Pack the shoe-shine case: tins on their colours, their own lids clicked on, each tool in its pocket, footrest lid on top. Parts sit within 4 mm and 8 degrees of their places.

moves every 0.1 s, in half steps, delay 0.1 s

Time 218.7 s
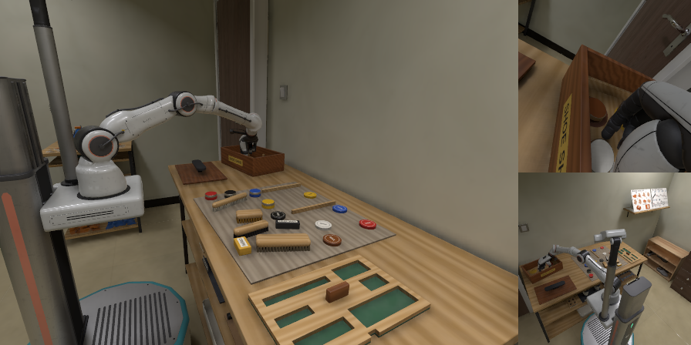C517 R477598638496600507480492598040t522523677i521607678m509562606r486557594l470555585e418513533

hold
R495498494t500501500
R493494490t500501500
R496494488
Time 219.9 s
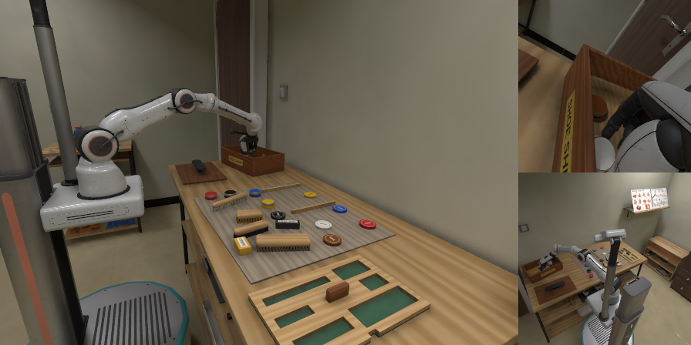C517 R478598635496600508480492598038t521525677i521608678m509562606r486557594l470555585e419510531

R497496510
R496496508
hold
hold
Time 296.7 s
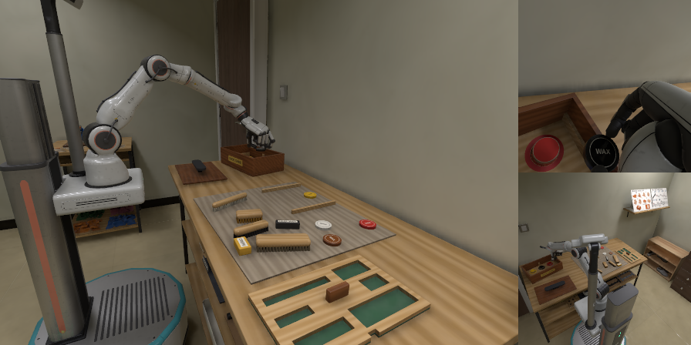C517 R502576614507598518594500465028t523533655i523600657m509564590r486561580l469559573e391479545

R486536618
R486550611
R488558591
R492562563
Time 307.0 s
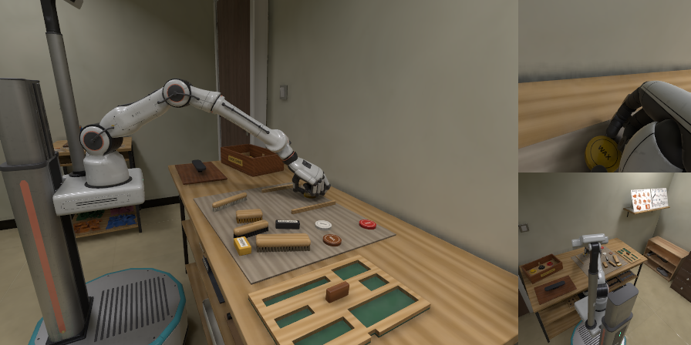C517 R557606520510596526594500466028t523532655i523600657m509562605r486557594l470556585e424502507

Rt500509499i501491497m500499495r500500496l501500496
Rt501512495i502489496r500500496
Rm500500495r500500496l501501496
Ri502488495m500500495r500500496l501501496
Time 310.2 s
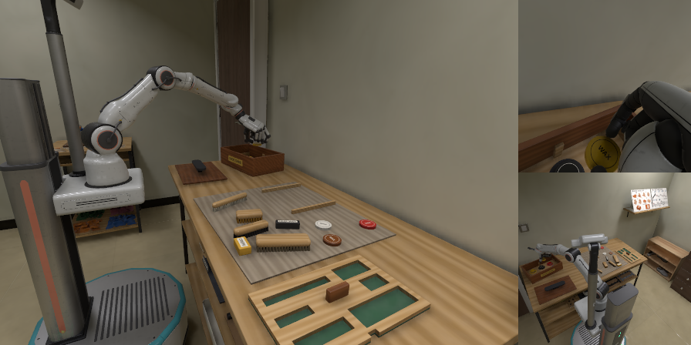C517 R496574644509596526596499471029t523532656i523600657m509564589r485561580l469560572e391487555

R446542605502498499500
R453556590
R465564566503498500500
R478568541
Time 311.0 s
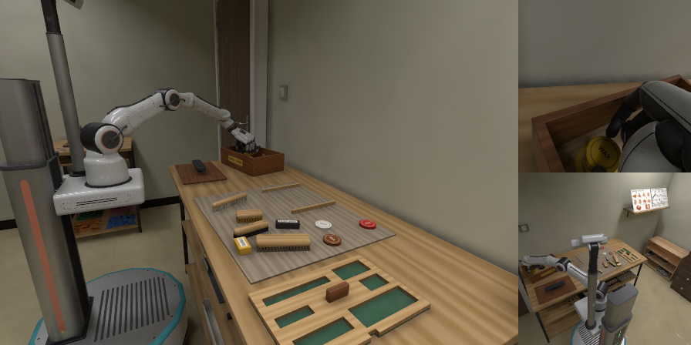C517 R482596671508596527596500472029t523532656i523600657m509564589r485561580l469560572e390509574

hold
hold
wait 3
R500498493
hold
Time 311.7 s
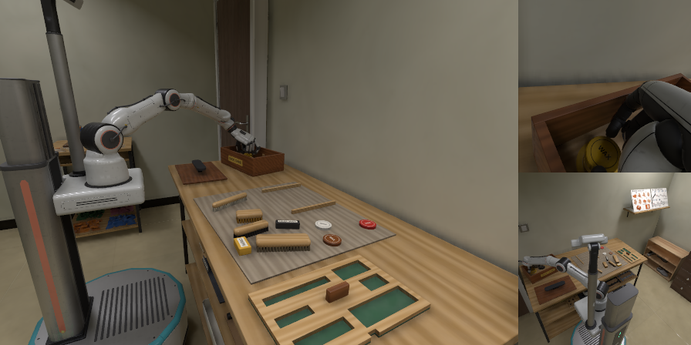C517 R482597671508596527596500472029t523532656i523600657m509564589r485561580l469560572e390510574

hold
hold
R499502498t500514496i503485494
R500510500t500518495i503482492
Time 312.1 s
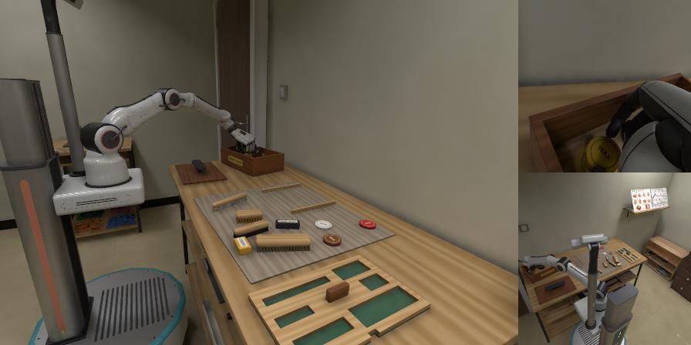C517 R482597671508596527596500472029t523532656i523600657m509564589r485561580l469560572e390509573

R500514500
R499514498t501518494i503481492
R498516497t501519493
R498520497
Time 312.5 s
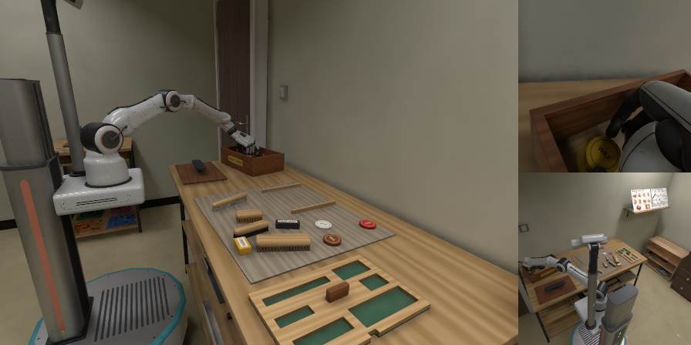C517 R483601671508596527596500472029t523532656i523599656m509564589r485561580l469560572e391511574

R499522496
R499534496
R498540497
R498544497t502520494i503483495
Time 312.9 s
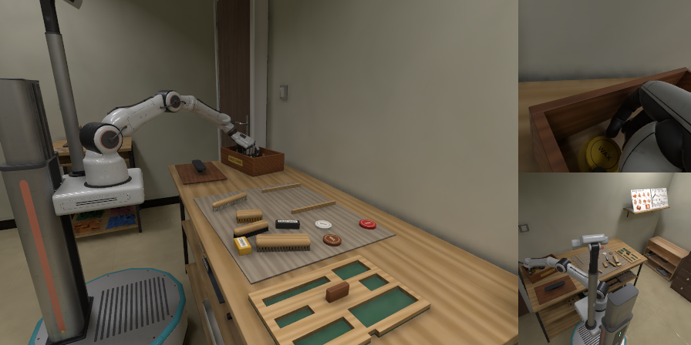C517 R483602671509595529596499472030t523530655i524599655m509564589r485561580l469560572e391512574

R498546497
hold
R498534497
R498522497
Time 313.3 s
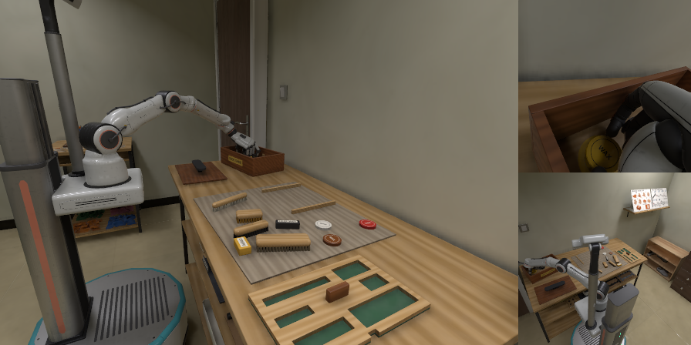C517 R483602671509595529596499472030t524530654i524599655m509564589r485561580l469560572e391512574

R498510497
R498500497
R498500497
R498500497500500500500
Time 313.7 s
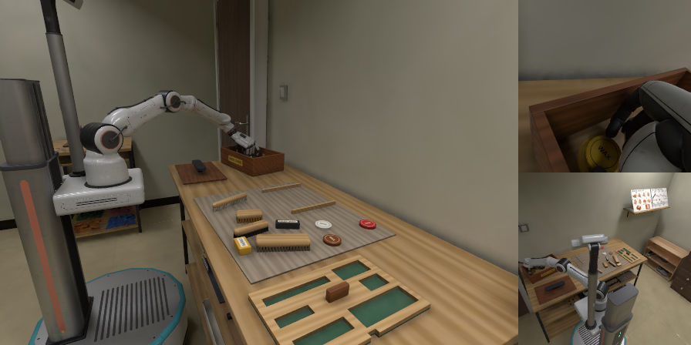C517 R483602671508596528596500472029t524531655i524599656m509564589r485561580l469560572e391512574

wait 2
Rt500510497i501491497
R498498497t500499500i500499500
Rt500499502i500501500
R499496498t499498503i500502500
R499494498t500497506i499503503
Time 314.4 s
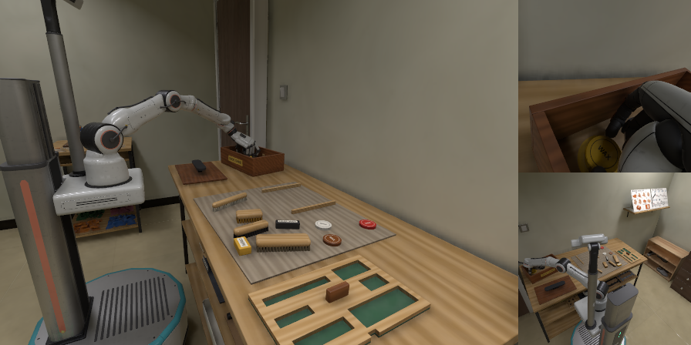C517 R483602671508596528596499472030t524531655i524600656m509564589r485561580l469560572e391511574

R500492497t497498505i499503505
R500490497t497499504i498504507m500499504r500499502l500499502
Rt497500501m500498509r500500505l501497507
R498494497m500497511r500499506l500498505
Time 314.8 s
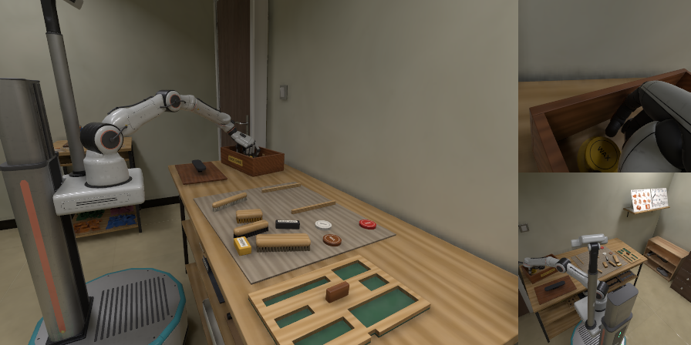C517 R483601671508596527596500472035t521528662i523604662m509564590r485561580l469560573e391511574

Rm500499510r500499504l501498507
R499496498t502499501m500500507r501496506l501499506
Rr500498507l502498504
R500494497t502502497i501498497m500500503r500499507l501499503
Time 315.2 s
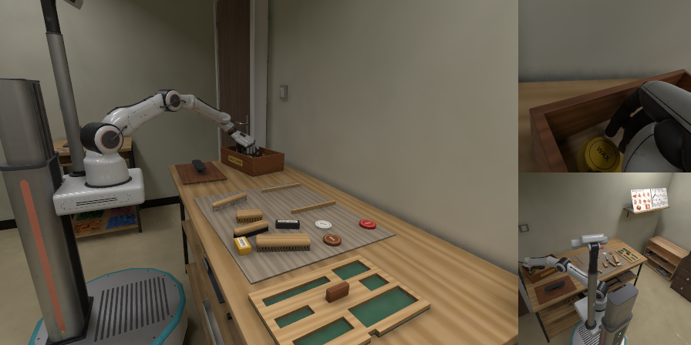C517 R482600671508596528596500472034t521528662i522606664m509561603r486559587l469556581e390511574

R501480494t500503498i500497499m500500501r500500503
R502464489t500502497i500499497
R507446472500502500500t500502500i500498500
R514434449t500499498i500500498r500500501
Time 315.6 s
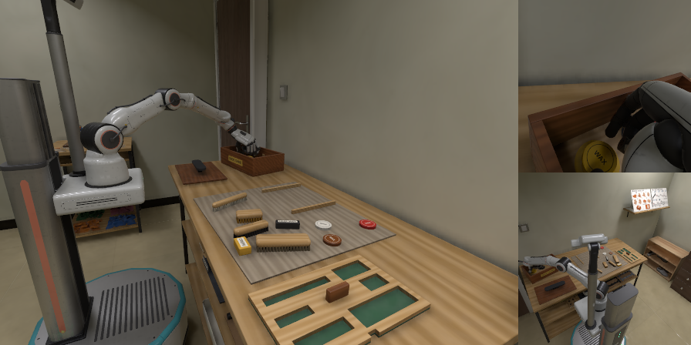C517 R483596670509596528596499472031t522530660i522603662m509561605r486557593l470555584e390508573

R521432422500504500500t500499499
R527440400498504501500i500501499
R534454385498506501500
R537464380498506501500
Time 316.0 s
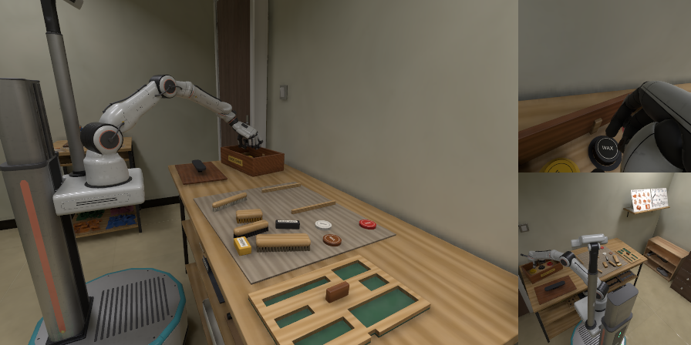C517 R487583655509596527595499470031t522530659i522603660m509561605r486557594l470555584e389493563

R535474376497506502500
R535480376497506502500
R536486375497508500500
R536488375497508500500
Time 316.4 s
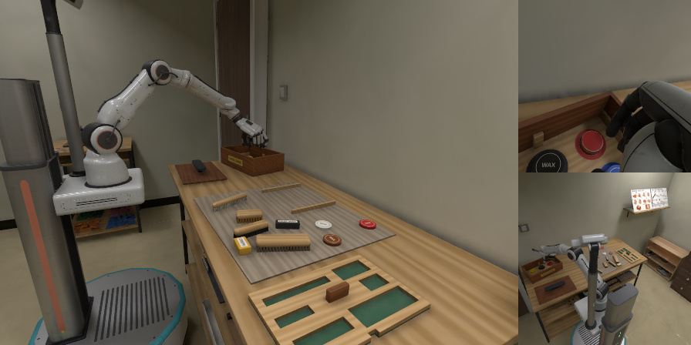C517 R496577628510596526594500466032t522530659i522603660m509561605r486557594l470555584e389480549

R536490375498506501500
R536494375498506501500
R538498374496506501500
R536498375496506501500
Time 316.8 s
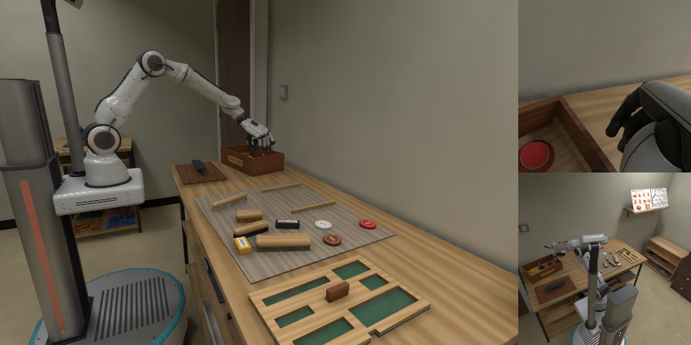C517 R504576601511596525592500461032t522530659i522603660m509561605r486557594l470555584e389473536

R535500376498508501500
R535502374497508500500
R536504375497508500500
R537506380497506500500
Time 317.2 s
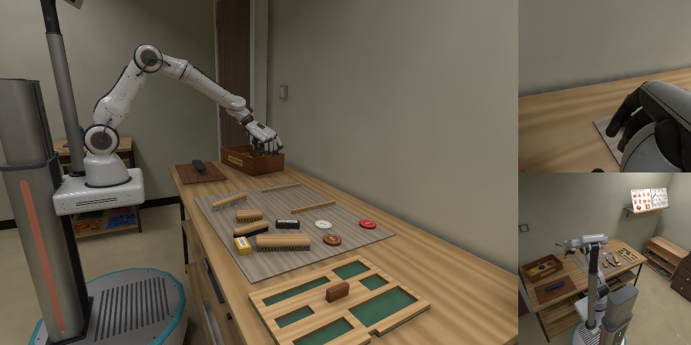C517 R512576573511597523590500457032t522530659i522603660m509561605r486557594l470555584e390470526

R538506377497506500500
R535508376497508500500
R535508376499508498500
R536510378499506498500
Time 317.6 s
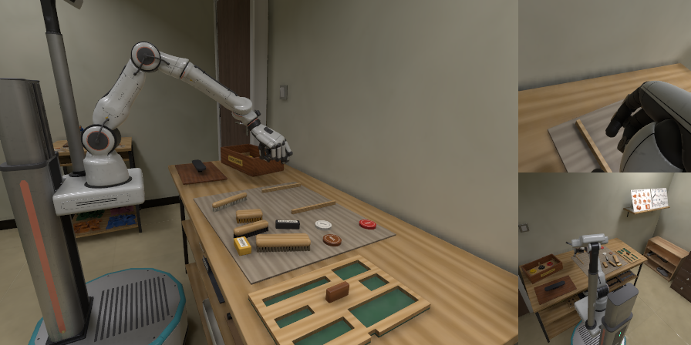C517 R521578546511597521588500453032t522530659i522603660m509561605r486557594l470555584e393470518

R536510378497506500500
R536512378497508500500
R536514378497508500500
R536514378497508500500
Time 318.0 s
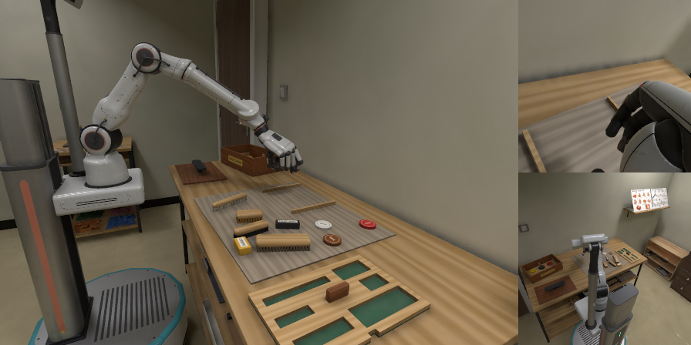C517 R529581519512597520586500449032t522530659i522603660m509561605r486557594l470555584e399473510

R537514380497506500500
R536516378497506500500
R536518378499508498500
R536518378499508498500
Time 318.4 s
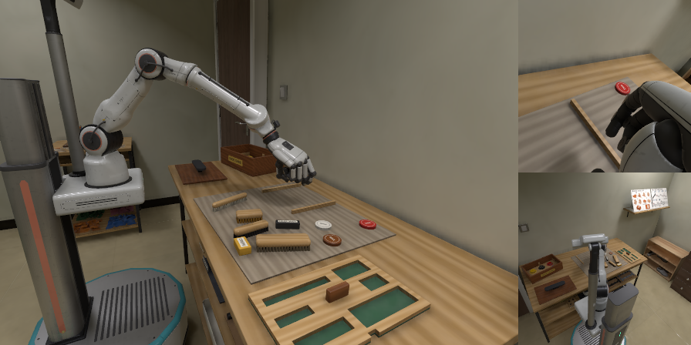C517 R537585492512598519584501445032t522530659i522603660m509561605r486557594l470555584e406479500

R536518378496508498500
R536520381496508498500
R536522381
R535524384499506498500
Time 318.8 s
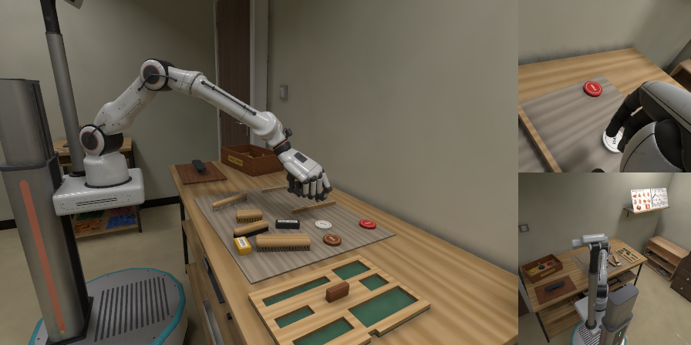C517 R546590465512598517581500441032t522530659i522603660m509561605r486557594l470555584e414489490

R535526384497508500500
R534528392496508498500
R527528410
R520526430498504497500
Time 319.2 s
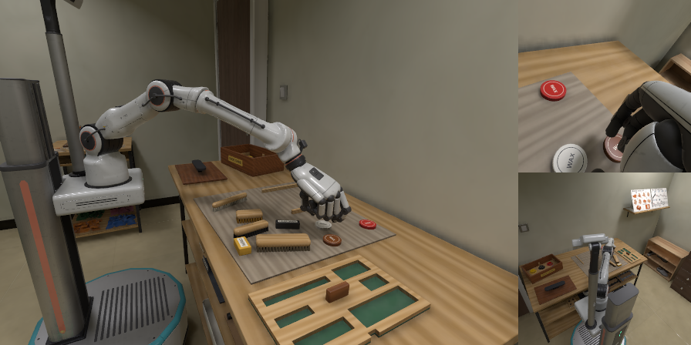C517 R553596439512598516578501437032t522530659i522603660m509561605r486557594l470555584e422506478

R514520455
R509514478
R502506493499502498500
hold
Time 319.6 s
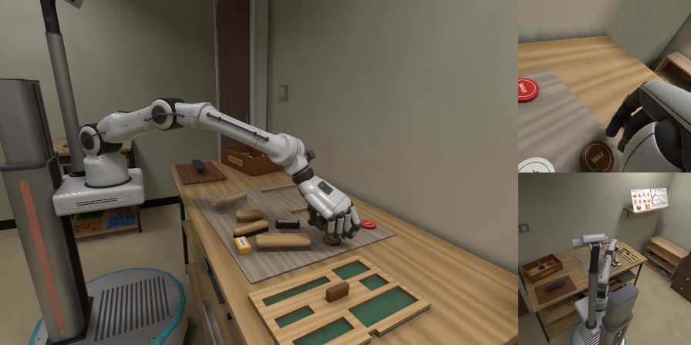C517 R557601427513598516577500436032t522530659i522603660m509561605r486557594l470555584e425519473

R500496503
hold
R500500503
R500508503
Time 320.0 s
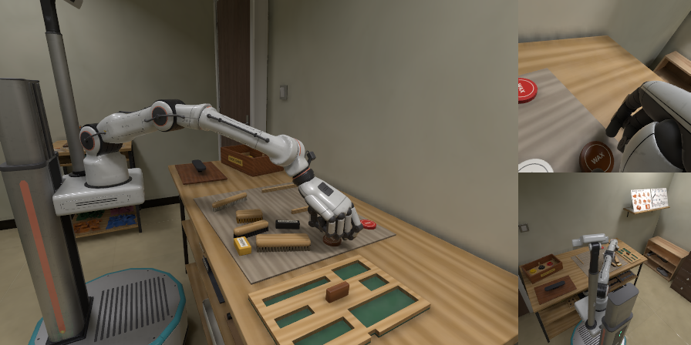C517 R557601427513598515577500436032t522530659i522603660m509561605r486557594l470555584e426519473

R499516506
R498520504
R498516501
R498508501
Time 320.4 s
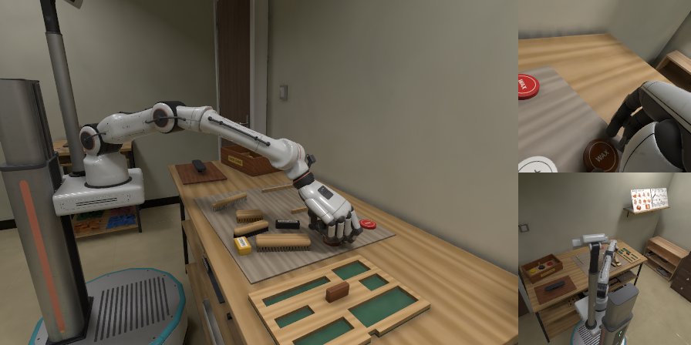C517 R557605428513598515577500436032t522530659i522603660m509561605r486557594l470555584e426521473

hold
hold
R497496500
hold
hold
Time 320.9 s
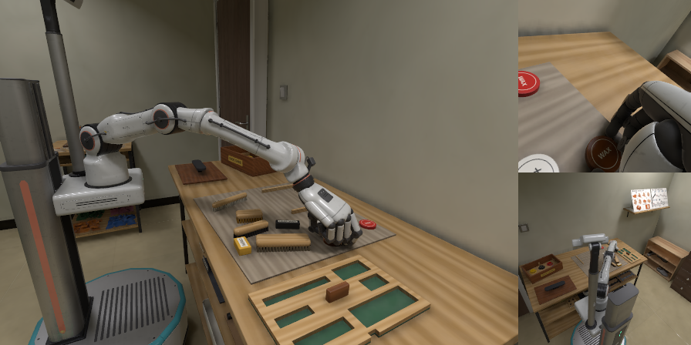C517 R557606428513598515577500436032t522530659i522603660m509561605r486557594l470555584e426521473

R497496502
R495496504
hold
hold
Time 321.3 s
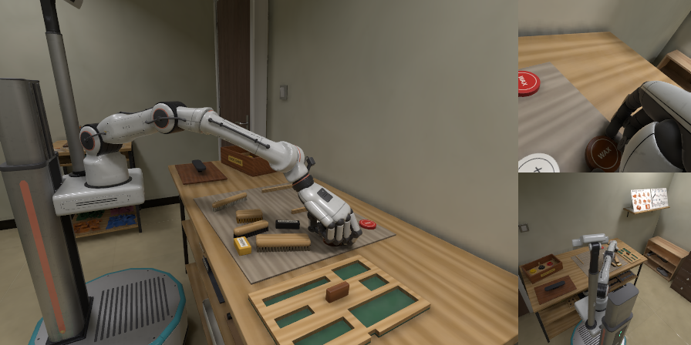C517 R557606428513598515577500436032t522530659i522603660m509561605r486557594l470555584e426521473

hold
Rt501503496i501497496
Rt501505496i501495496
hold
Rt500500501i500501500
Rt501503499i501496498m500500499r500500498l500501499
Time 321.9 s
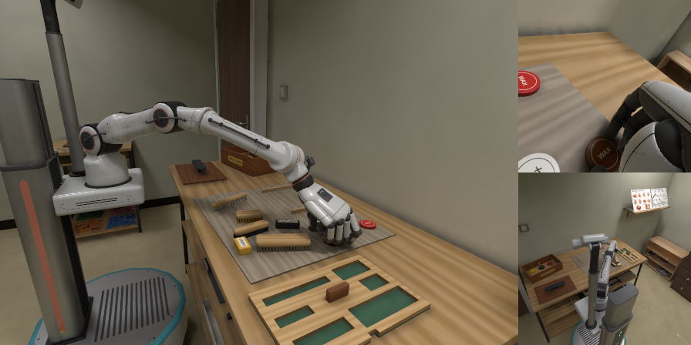C517 R557606428513598515577500436027t523533655i523600657m509561605r486557594l470555584e426521473

Rt501508498i502491497m500500496r500500496l501501497
Rt501512496i502488495m500500495r500500496l501501496
Rm500500495r500500496l501501496
Rm500500495r500500496l501501496
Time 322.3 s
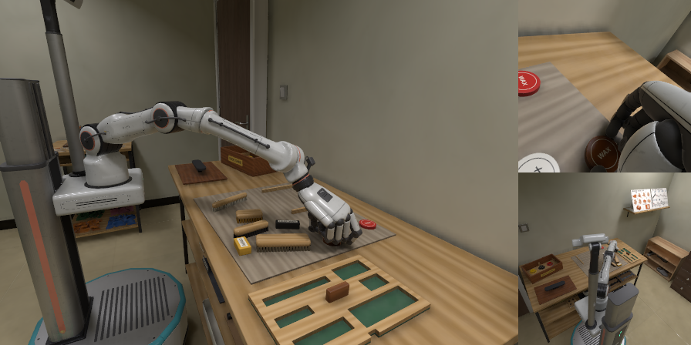C517 R557606428513598515577500436028t523532656i524600656m509562602r486557591l470556582e426521473

Rm500500496r500500496l501501497
Ri502488496m500500496r500501496l500501497
R497494502m500500496r500501496l500501497
R494484509498498501500m500500496r499501496l500501497
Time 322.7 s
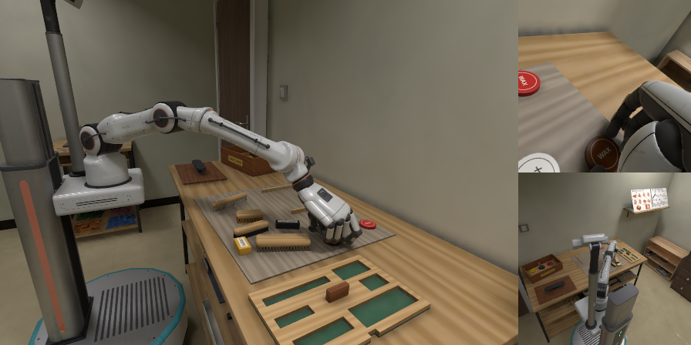C517 R557606428513598515577500436028t523532656i524600656m509562596r486557586l470557577e426521473

R491470522498494501500m500500496r499501496l500501497
R479458548500486500500
R468450577500478500500m500501497r500502498l500501498
R459450598500474500500
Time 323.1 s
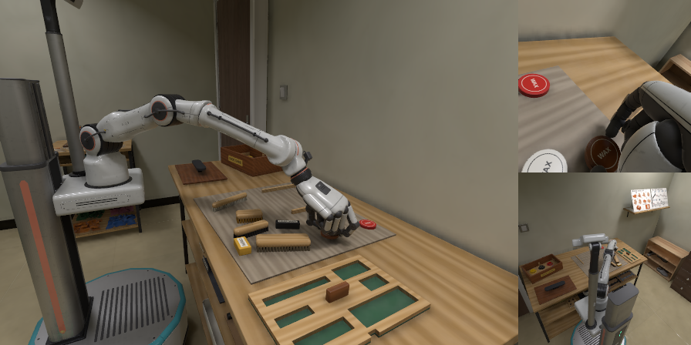C517 R555601434512598515580499440028t523532656i524600656m509562591r486559581l469559573e424512475

R454456609500470500500m500502499r500502499
R451462612501468502500
R451464614502468503500
R452468616504466502500
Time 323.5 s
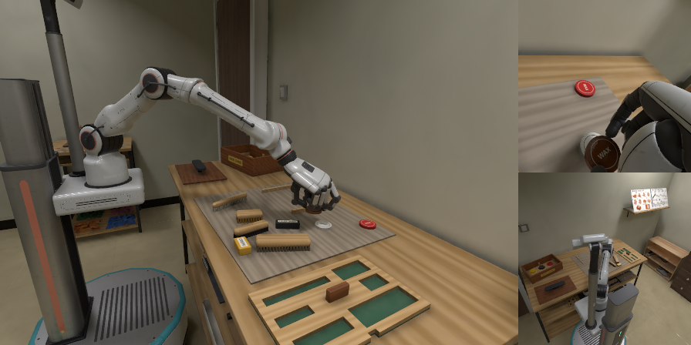C517 R546592456509598516591498459029t523532656i524600656m509564589r486561580l469560572e415492483

R452470616504466502500
R452472619502466503500
R453472618501466502500
R452474619504466502500
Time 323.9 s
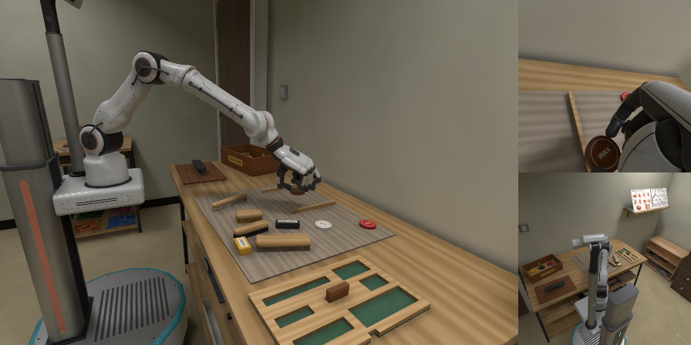C517 R535586482505598518598499482029t523532656i524600656m509564589r486561580l469560572e407481491

R452476619504466502500
R452476619502466503500
R452478619502466503500
R452480619504466502500
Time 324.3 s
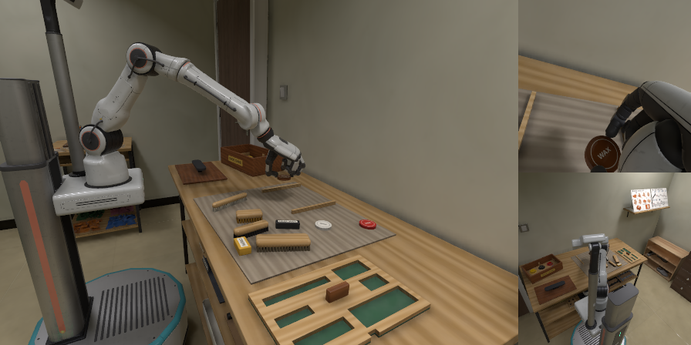C517 R525581507500598518600499507029t523532656i524600656m509564589r486561580l469560572e400474499

R452480619503466500500
R453480618503466500500
R452482619502466503500
R451484622502466503500
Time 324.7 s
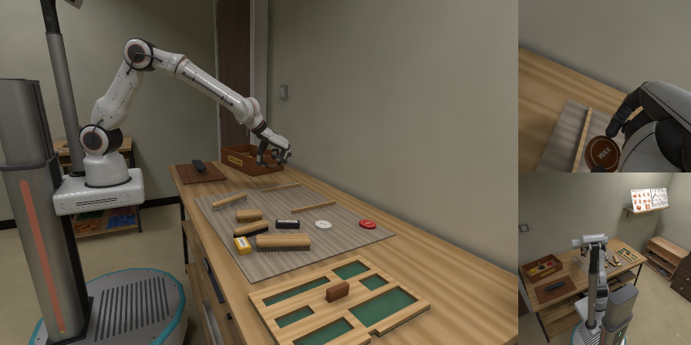C517 R514577533495598517595499532029t523532656i524600656m509564589r486561580l469560572e395470505

R451486622504466502500
R452486619503466500500
R452486619503466500500
R452486619503468500500
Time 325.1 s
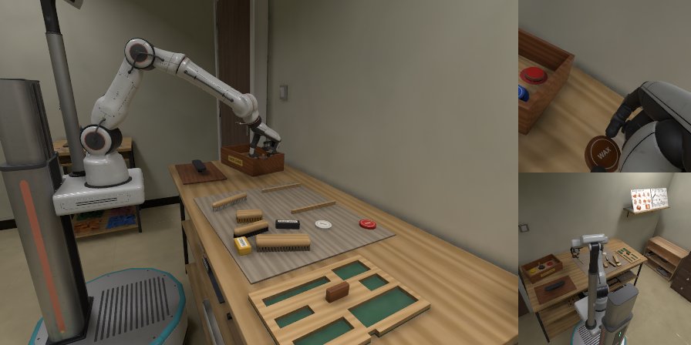C517 R503574559490598515584500555029t523532656i524600656m509564589r486561580l469560572e392469512

R452488619502468503500
R453490620502466503500
R453492620503466500500
R450494623503466500500
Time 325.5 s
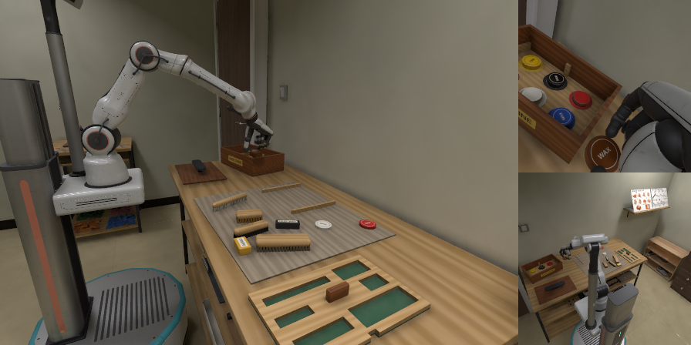C517 R493572585486598512567501574029t523532656i524600656m509564589r486561580l469560572e392470520

R451494622503466500500
R451498622503466500500
R451500622504466502500
R450504620504468502500
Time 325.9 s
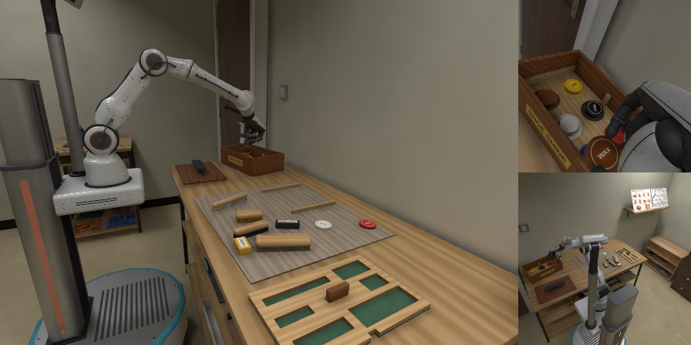C517 R482571611483598508546501589029t523532656i524600656m509564589r486561580l469560572e395475530

R450508620503468500500
R450514620503468500500
R454520615503468500500
R458530604503472500500
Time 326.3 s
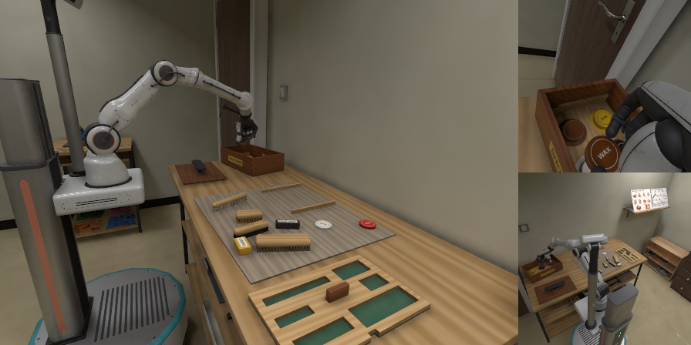C517 R471573637481598503523501597029t523532656i524600656m509564589r486561580l469560572e400484543

R464538585506478501500
R475548556506484501500
R487558530503492500500
R496566511503498500500
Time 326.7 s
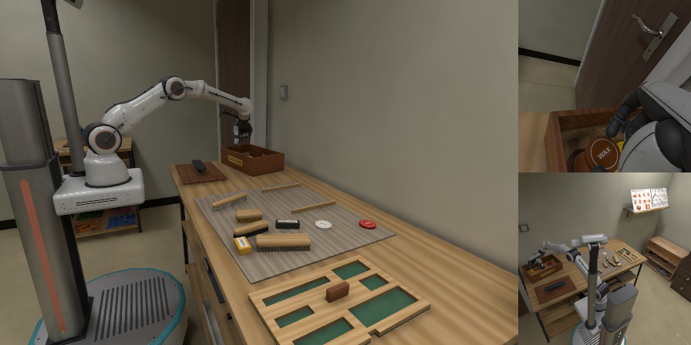C517 R464581656481598501505500600029t523532656i524600656m509564589r486561580l469560572e403498555

R498566501
R500550497
R500532497
R499512496
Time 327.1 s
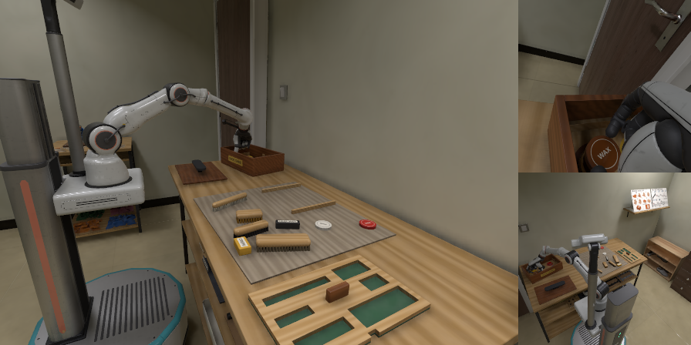C517 R463595658480598501503500600029t523532656i524600656m509564589r486561580l469560572e405504557

R498504497
hold
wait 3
R500496497
R502496496
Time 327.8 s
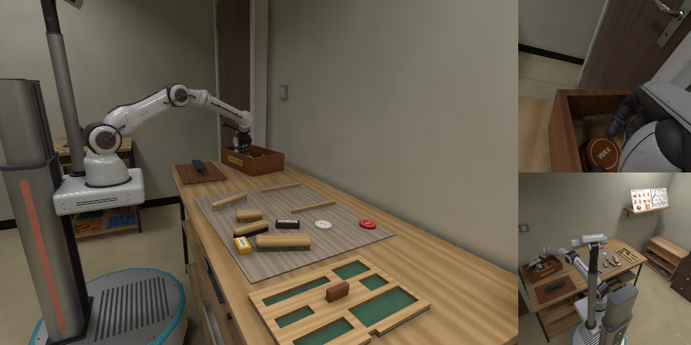C517 R463597658481598502504499600029t523532656i524600656m509564589r486561580l469560572e406504557

hold
hold
R498498497
hold
R499502498t501518494i502484494
